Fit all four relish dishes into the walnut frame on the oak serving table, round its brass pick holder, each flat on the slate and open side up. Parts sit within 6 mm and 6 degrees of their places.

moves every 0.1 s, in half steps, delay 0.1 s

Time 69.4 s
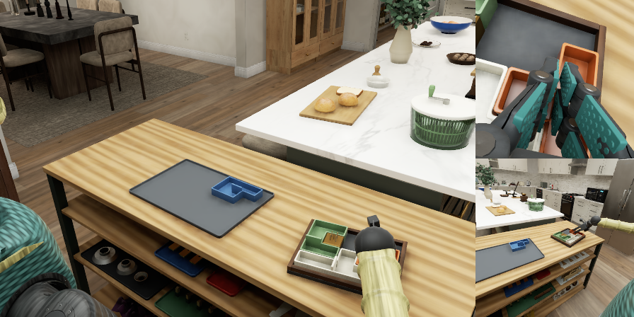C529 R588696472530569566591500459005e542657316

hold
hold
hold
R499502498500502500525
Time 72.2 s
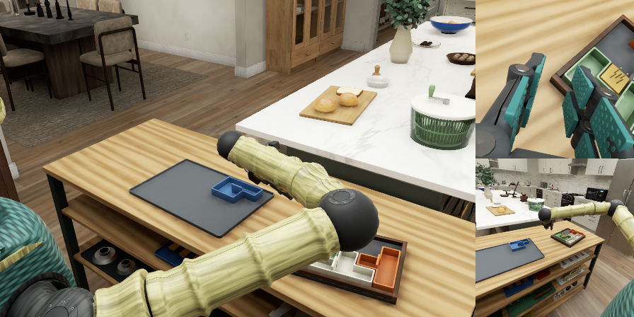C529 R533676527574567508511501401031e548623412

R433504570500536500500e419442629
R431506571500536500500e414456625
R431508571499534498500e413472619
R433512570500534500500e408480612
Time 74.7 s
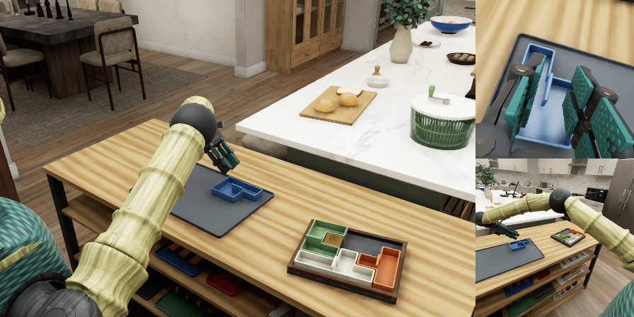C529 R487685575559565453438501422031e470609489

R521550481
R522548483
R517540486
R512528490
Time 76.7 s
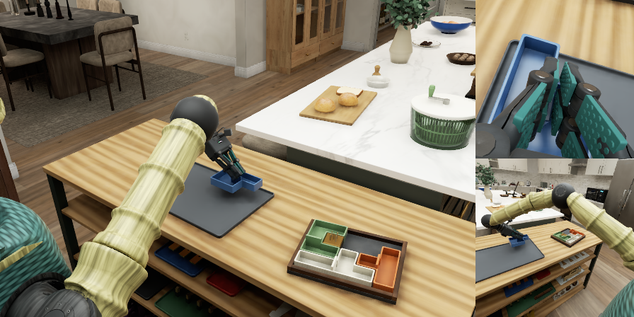C529 R493688570559566453438500422005e472604487

hold
R500498500
hold
hold
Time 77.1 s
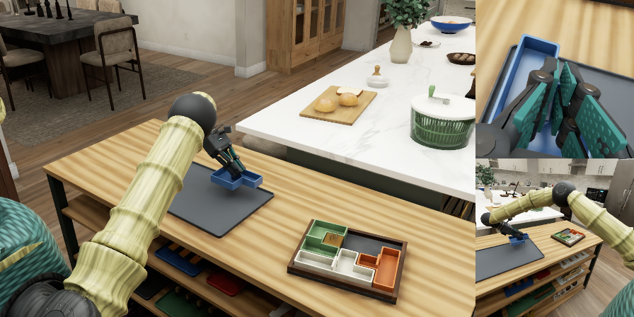C529 R493686570559566453438500422005e471602486

hold
R512486490
R528474477500498500500
R548464460501496502500
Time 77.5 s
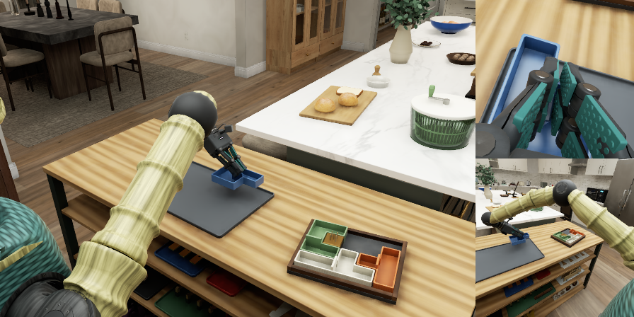C529 R495684569560565453438501422005e471601485

R563466447500496500500
R572472441500496500500
R576482437498496501500
R577490435498494501500
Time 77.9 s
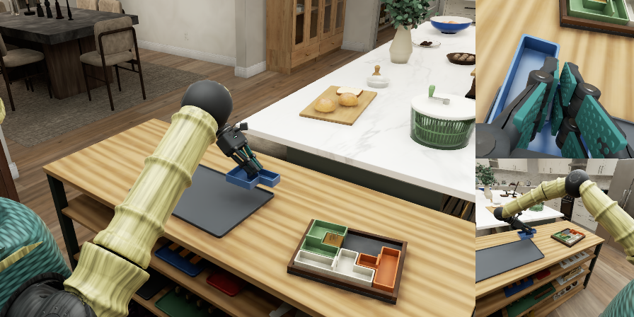C529 R510678557561566456441501419005e481591475

R577494435500494500500
R577496435500494500500
R579498434500494500500
R579498434500494500500
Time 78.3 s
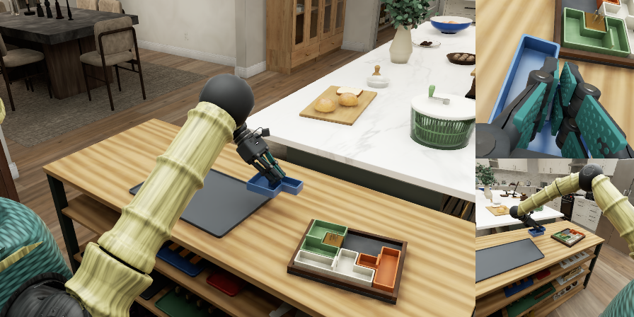C529 R527677542563565459445500416005e493583462

R579498434500494500500
R577496435500494500500
R576498434500494500500
R576498437500494500500
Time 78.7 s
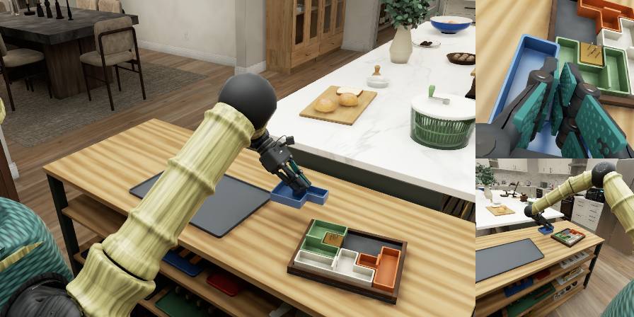C529 R545677528565566462449501414005e503579448

R576498437500494500500
R576496437499494498500
R577498435499494498500
R576498437500494500500
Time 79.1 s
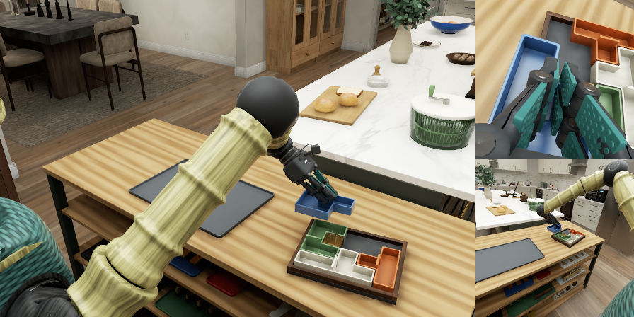C529 R563677513567565465453500412005e512576434

R577498435500494500500
R577500435500494500500
R574502438500494500500
R565512446
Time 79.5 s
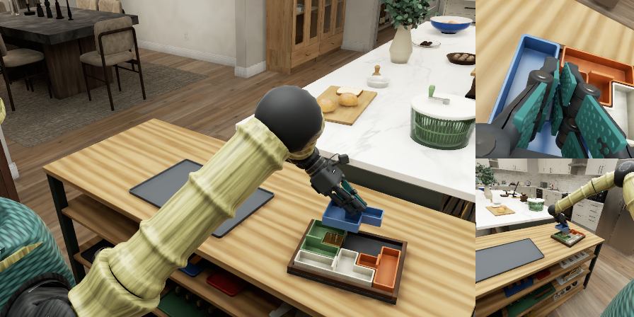C529 R580678499569565468458500409005e520576419

R551522457499498498500
R530528473
R515524486
R503512493500500500500
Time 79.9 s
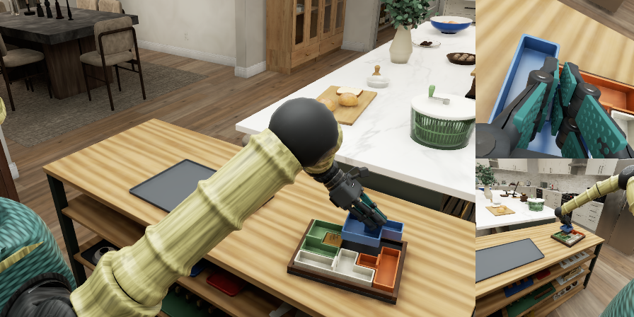C529 R590683491569565469459500409005e525578412

R499502498
hold
hold
R497496502
hold
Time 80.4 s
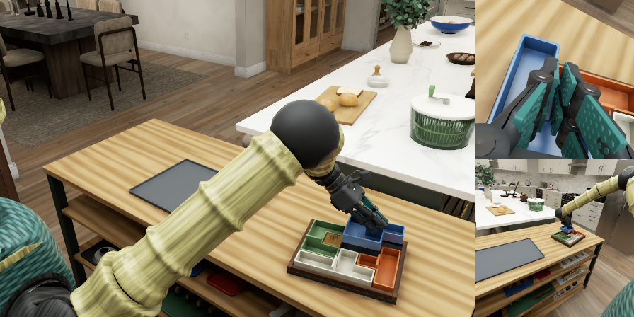C529 R591685490569565469459500409005e526579412

R495496503
R494496502
R496496501
hold
